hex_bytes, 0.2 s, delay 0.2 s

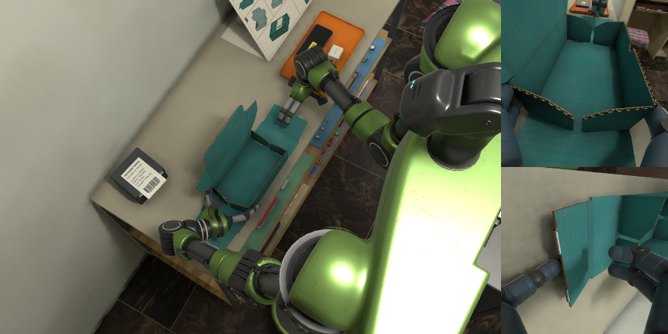R 44 1497 734, -40 76 -51, -37 -64 -67, 52, tips 0 -35 132, 12 34 134, -12 34 134. L -116 1486 485, 43 40 81, 88 0 -47, 126, tips 0 73 143, 12 -75 143, -12 -75 143. Base. Camera 2325, -4 93 36, 100 5 0

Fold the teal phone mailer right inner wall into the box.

7EA8D37727377E07D68A48007E582580081A81F80081A81F800800800800800800145800800800800800800800800800800800800
